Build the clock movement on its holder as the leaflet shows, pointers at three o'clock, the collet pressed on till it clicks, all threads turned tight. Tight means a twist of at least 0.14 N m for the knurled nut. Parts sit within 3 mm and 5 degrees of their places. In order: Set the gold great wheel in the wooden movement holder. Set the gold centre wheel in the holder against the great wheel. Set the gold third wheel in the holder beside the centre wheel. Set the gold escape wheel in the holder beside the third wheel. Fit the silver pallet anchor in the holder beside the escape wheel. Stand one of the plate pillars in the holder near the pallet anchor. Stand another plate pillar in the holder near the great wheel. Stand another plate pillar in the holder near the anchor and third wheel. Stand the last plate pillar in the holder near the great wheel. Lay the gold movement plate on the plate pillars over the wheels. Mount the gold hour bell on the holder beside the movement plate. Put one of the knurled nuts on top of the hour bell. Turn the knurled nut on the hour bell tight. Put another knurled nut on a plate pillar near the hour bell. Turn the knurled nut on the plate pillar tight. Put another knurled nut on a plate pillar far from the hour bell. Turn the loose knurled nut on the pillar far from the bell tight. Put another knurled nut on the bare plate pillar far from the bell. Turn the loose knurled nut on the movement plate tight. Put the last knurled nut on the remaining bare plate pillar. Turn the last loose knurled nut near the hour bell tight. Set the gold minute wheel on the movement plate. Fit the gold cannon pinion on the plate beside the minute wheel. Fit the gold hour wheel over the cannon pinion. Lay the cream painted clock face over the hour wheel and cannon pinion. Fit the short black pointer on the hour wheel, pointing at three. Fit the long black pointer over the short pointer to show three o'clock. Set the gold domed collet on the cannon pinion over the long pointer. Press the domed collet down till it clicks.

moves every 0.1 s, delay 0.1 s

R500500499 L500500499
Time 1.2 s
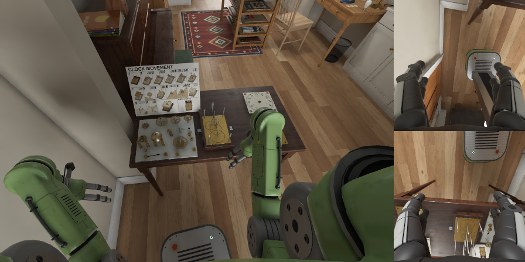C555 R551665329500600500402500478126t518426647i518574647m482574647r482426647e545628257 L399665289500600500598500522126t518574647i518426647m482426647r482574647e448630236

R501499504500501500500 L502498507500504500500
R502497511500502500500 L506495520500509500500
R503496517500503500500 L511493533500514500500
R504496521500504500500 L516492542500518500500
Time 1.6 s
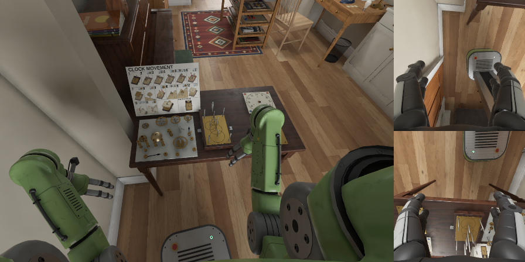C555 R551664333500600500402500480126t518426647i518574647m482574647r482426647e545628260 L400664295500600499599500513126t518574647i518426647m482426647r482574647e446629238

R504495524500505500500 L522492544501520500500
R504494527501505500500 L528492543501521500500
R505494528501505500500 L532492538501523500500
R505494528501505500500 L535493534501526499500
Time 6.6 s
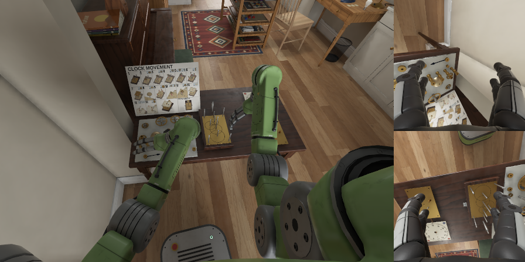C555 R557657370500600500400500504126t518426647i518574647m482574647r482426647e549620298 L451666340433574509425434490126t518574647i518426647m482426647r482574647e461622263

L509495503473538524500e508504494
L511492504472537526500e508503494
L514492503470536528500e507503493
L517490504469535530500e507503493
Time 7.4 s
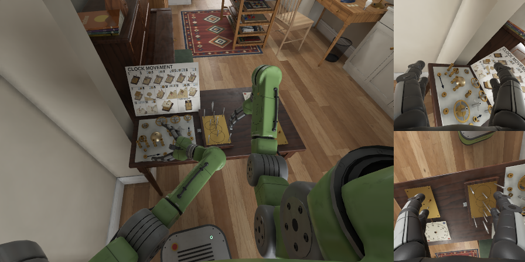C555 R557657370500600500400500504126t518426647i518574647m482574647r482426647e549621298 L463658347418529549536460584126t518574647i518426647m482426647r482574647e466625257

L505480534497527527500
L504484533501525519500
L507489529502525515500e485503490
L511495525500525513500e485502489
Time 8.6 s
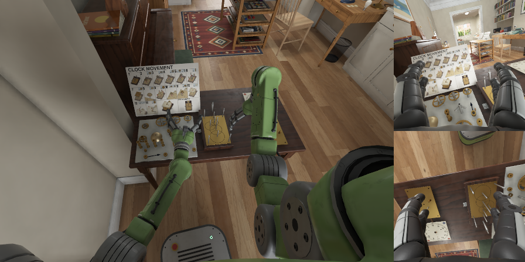C555 R557658370500600500400500504126t518426647i518574647m482574647r482426647e549622298 L485653376506501600597524494126t518574647i518426647m482426647r482574647e453630245

L508492499493519498500
L505494495492519498500
L502496492491518499500e496506498
L499499488491516501500e496505498
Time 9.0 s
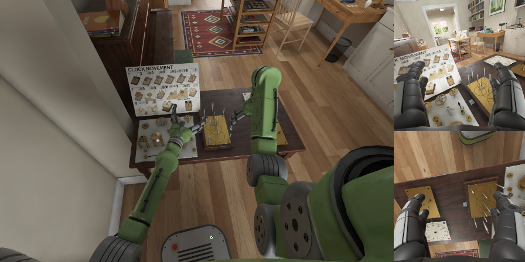C555 R557658370500600500400500504126t518426647i518574647m482574647r482426647e549622298 L491651376534511594591520465126t518574647i518426647m482426647r482574647e450630244

L495502485490514502500e497502498
L493503483489514503500e497500499
L492505481489514506500e497501501
L493508481491515512500e498501504
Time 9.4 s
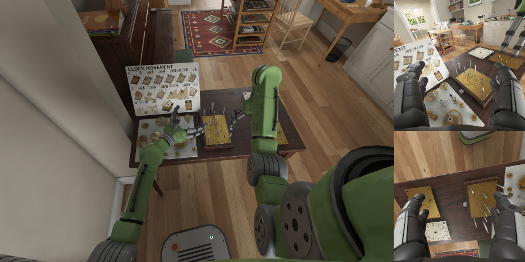C555 R557657370500600500400500504126t518426647i518574647m482574647r482426647e549621298 L490652370553526581580517443126t518574647i518426647m482426647r482574647e449630242

Re500499501 L495511483496518519500e499501510
Re500498501 L498512486502523526500e499499516
L501513489507529532500
R499499499500501500500 L501514492510534535500
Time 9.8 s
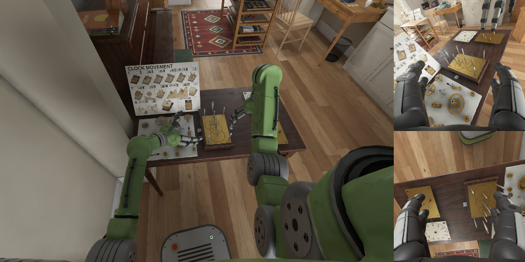C555 R557656371500600500400500504126t518426647i518574647m482574647r482426647e549620298 L489657362562546563555532423126t518574647i518426647m482426647r482574647e448630245

L499512493512537535500
L496510493513539534500
L492508494512539532500
R500499498 L488505494511538529500
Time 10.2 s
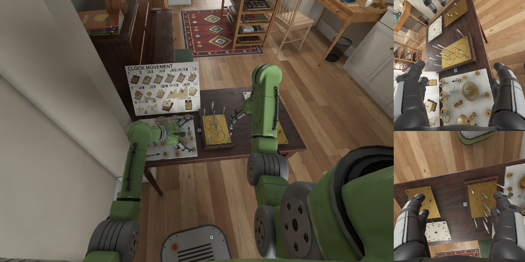C555 R557656370500600500400500505126t518426647i518574647m482574647r482426647e549620298 L489663358559570540486558420126t518574647i518426647m482426647r482574647e449628256

L485502495509537526500
L483499496507536524500
L482497497506535522500
L481496497505533520500
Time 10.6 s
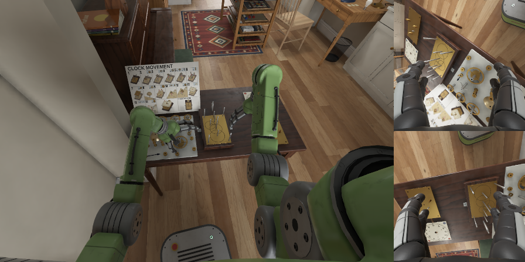C555 R557656370500600500400500505126t518426647i518574647m482574647r482426647e549620298 L482665356545587522426550455126t518574647i518426647m482426647r482574647e450624266

L480494498503531518500
L480493499502529516500
L481492499502527515500
L482491500501524514500
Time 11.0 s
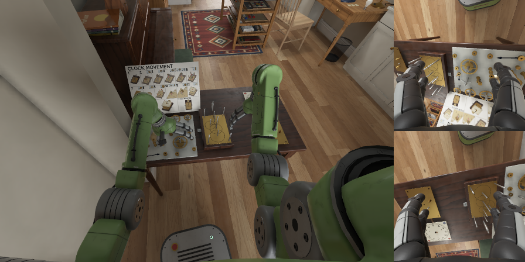C555 R557656370500600500400500505126t518426647i518574647m482574647r482426647e549620298 L473664355528596510404528499126t518574647i518426647m482426647r482574647e451620273

L483490500500522512500
L484490500499520510500
L486491500499517509500
L488491500499515508500
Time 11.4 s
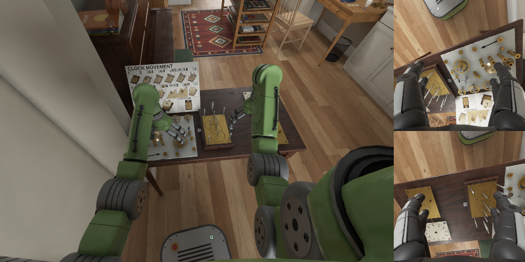C555 R557656370500600500400500505126t518426647i518574647m482574647r482426647e549620298 L465660355512599503406511532126t518574647i518426647m482426647r482574647e452616278

L490492500499512507500
L492493500499509505500
L493495499499507504500
L495496499500505503500
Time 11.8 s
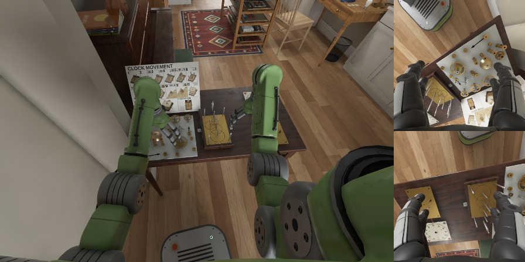C555 R557656370500600500400500505126t518426647i518574647m482574647r482426647e549620298 L461657356503600500413502550126t518574647i518426647m482426647r482574647e452614281

hold
L499499499
L499499499500500500500
hold
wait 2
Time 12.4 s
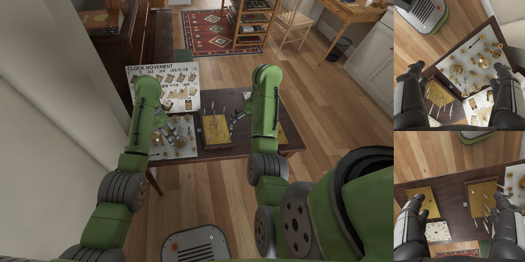C555 R557656370500600500400500505126t518426647i518574647m482574647r482426647e549620298 L460656356500600500416500554126t518574647i518426647m482426647r482574647e453613281

R500500499500499499500
R502501498500499497500
R505502497500498495500
R507504497499497494500
R509506497499496492500
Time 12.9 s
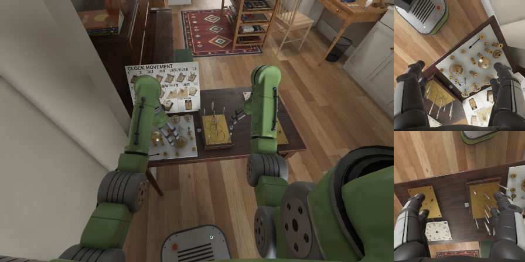C555 R558657370504600500400504503126t518426647i518574647m482574647r482426647e549620297 L460656356500600500416500554126t518574647i518426647m482426647r482574647e452613281

R512506497499495489500
R514506496499494487500
R516505497499493486500e495502495
R518505497499492484500e495502494
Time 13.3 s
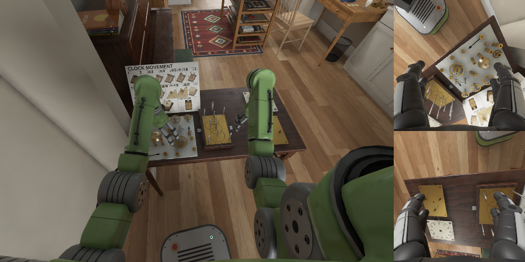C555 R564660369519598499402519495126t518426647i518574647m482574647r482426647e547622296 L460656356500600500416500554126t518574647i518426647m482426647r482574647e452613281

R519503498499491482500e494504494
R520501499499489480500e493506493
R520498502498487478500e493506493
R519495504498486476500e493506492
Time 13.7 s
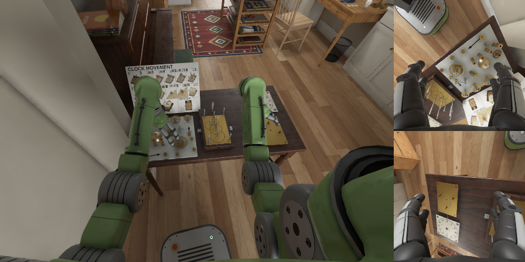C555 R573662369543590501411543482126t518426647i518574647m482574647r482426647e545624293 L460657356500600500416500554126t518574647i518426647m482426647r482574647e452614281

R517491507498484475500e493507490
R514486510498482473500e493508489
R510483513498480472500e493508488
R503480516498478471500e494508487
